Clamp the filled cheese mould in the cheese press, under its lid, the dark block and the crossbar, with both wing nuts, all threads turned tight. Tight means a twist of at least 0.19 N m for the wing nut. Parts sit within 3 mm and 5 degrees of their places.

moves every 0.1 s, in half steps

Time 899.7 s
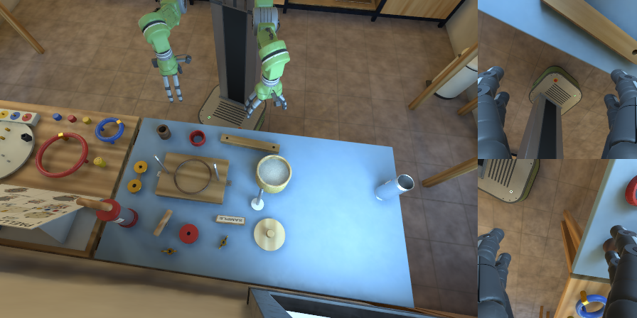C566 R436694421503600498510498401126t518426647i518574647m482574647r482426647e436654496 L527694393500600499404499473126t518574647i518426647m482426647r482574647e526657466

R500498502 L500498502
R500494502 L500494502
R500482502e500484500 L500482502e500484500
R500466504e500468500 L500464504e500468500
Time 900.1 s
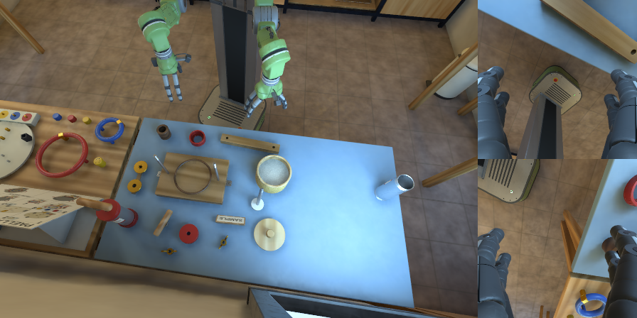C566 R437691421503600498510498401126t518426647i518574647m482574647r482426647e436653496 L527692393499600499404499473126t518574647i518426647m482426647r482574647e526655466

R500450504e500454498 L500448504e500456498
R498446504e500452498 L500446504e500452498
R498446502e500450498 L500448502e500452498
R500452502e500452500 L498452502e500452498
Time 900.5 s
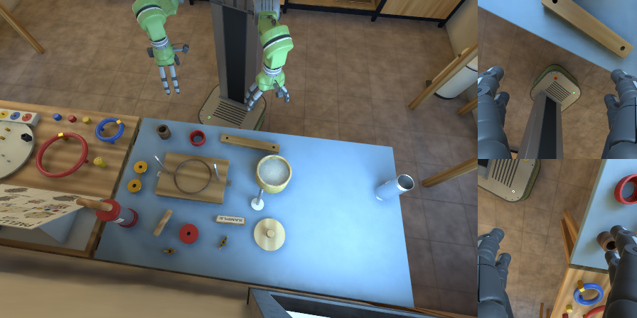C566 R436682422503600498510498401126t518426647i518574647m482574647r482426647e436643496 L527682393499600499404499473126t518574647i518426647m482426647r482574647e526646466

R500454502e500452500 L498452502e500454498
R500454502e500454500 L500452502e500454500
R500458502e500458500 L500456502e500454500
R500470504e500468500 L500470504e500466502
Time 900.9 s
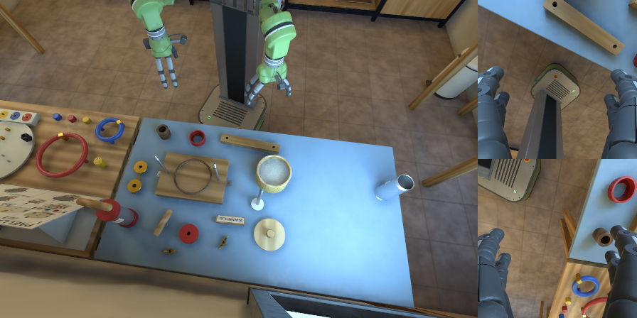C566 R437672421503600498510498401126t518426647i518574647m482574647r482426647e436634496 L527672393499600499404499473126t518574647i518426647m482426647r482574647e526636466

hold
hold
hold
hold
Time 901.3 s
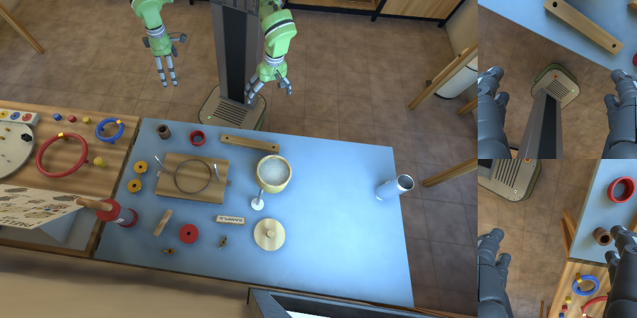C566 R436671422503600498510498401126t518426647i518574647m482574647r482426647e436632496 L527672393499600499404499473126t518574647i518426647m482426647r482574647e526634466

hold
R496498500498494508500
R492498496497484520500e510506497 Le500498498
R485498489496468540500 L500498502
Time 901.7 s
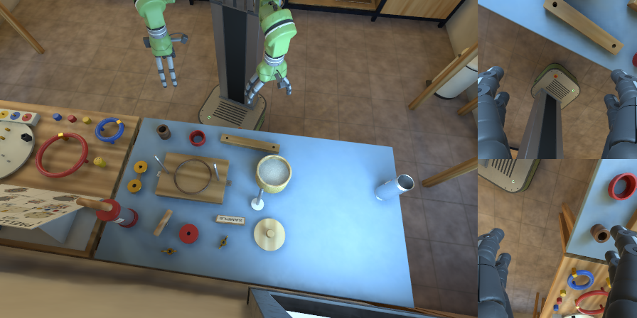C566 R435671420494600497518498402126t518426647i518574647m482574647r482426647e436632496 L527671393500600499404499473126t518574647i518426647m482426647r482574647e526634466

R479498481497454558500
R473500474504442574500e534508494
R470500472511434587500e536514496
R467502474519432591500e534518502
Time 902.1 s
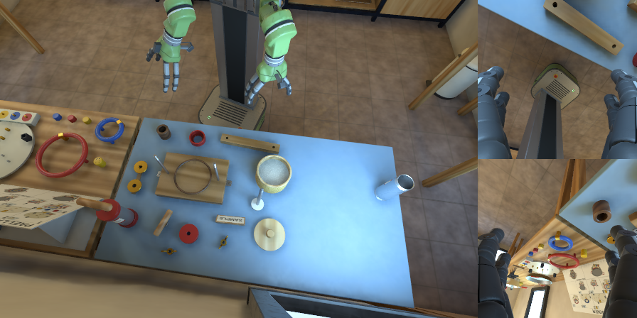C566 R428671415447584488553521418126t518426647i518574647m482574647r482426647e443634496 L527672393499600499404499473126t518574647i518426647m482426647r482574647e526634466

R467502474525432592500
R467502476527434592500
R463504476527434592500
R461504476527434592500
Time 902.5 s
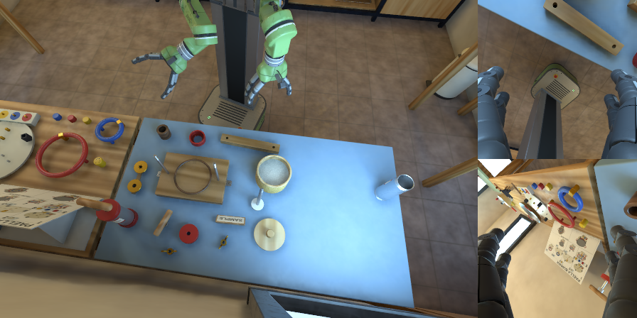C566 R420671408416543467554570453126t518426647i518574647m482574647r482426647e446640500 L527672393499600499404499473126t518574647i518426647m482426647r482574647e526634466

R457504476527432592500
R455504475527434588500
R453504475529436586500e464528572
R453504473529438584500e466518568
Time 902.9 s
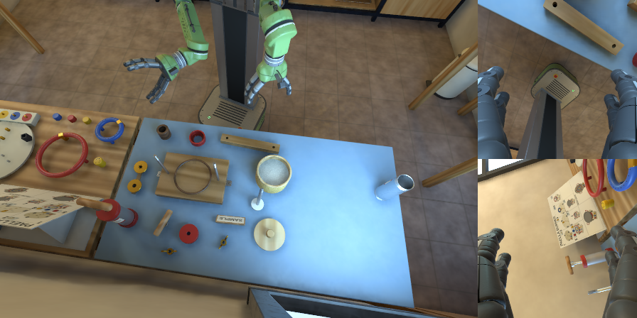C566 R411670401425502434514598487126t518426647i518574647m482574647r482426647e440648513 L527671393499600499404499473126t518574647i518426647m482426647r482574647e526634466

R451502473531438580500
R451504473536440574500
R452500471542444573500
R449500473556452569500
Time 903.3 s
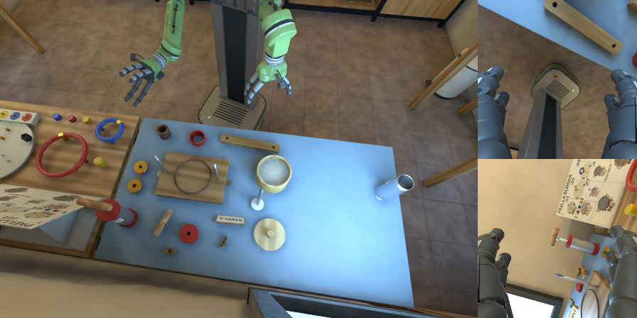C566 R404669395455491411469595506126t518426647i518574647m482574647r482426647e436651523 L527671393499600499404499473126t518574647i518426647m482426647r482574647e526634466

R451502475564462566500
R465496482553476547500
R478498491536488528500
R490494495525494517500
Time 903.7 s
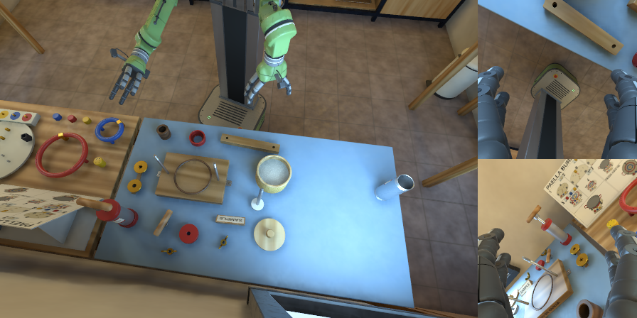C566 R398670390473513405436571528126t518426647i518574647m482574647r482426647e435643522 L527671393499600499404499473126t518574647i518426647m482426647r482574647e526634466

R490494495523494515500e495456484
R490494495523496513500e495480488
R486498495523498513500e497494490
R486496495529494520500e495498486
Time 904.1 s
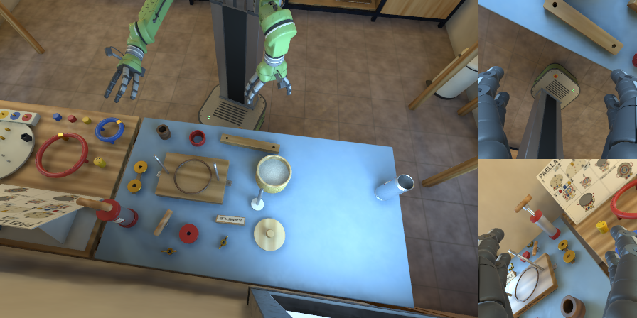C566 R396670389474525407428559536126t518426647i518574647m482574647r482426647e434637519 L527671393499600499404499473126t518574647i518426647m482426647r482574647e526634466

R486494491550482533500e490506473 Le500498498
R488492491570474542500e485512451 Le500496500
R494490494574470542500e480506435
R498494498568472536500e482504431 Le500500500
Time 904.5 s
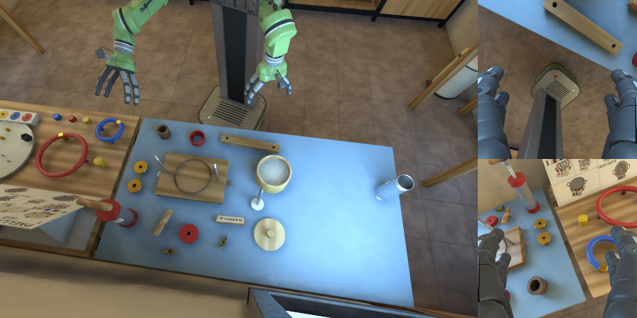C566 R394670387477559422409516539126t518426647i518574647m482574647r482426647e431639511 L527671393500600499404499473126t518574647i518426647m482426647r482574647e526634466

R500496502551480525500e485500441
R500496504531488514500
Re495498480
hold
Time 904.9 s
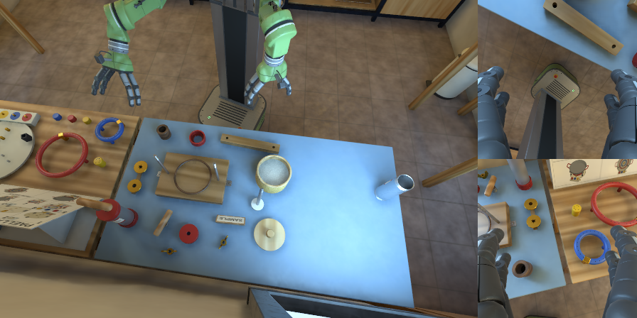C566 R393670387476570433406500533126t518426647i518574647m482574647r482426647e429638503 L527672392500600499404499473126t518574647i518426647m482426647r482574647e526634466

R502498504502500500500
R500498502
hold
Lt500501500i500499500m500499500r500501500
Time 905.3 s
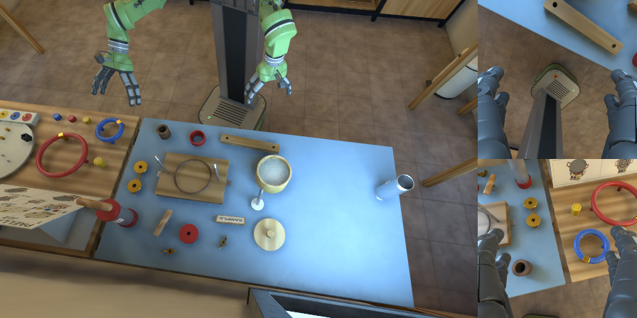C566 R393670387476571434406500533126t518426647i518574647m482574647r482426647e429639502 L527671393499600499404499473126t518574647i518426647m482426647r482574647e526634466

Lt500506497i500494497m500494497r500506497
Lt500516490i500484491m500484491r500516491
Lt500523484i500477485m500477485r500523485
Lt500520484i500478485m500478485r500522485
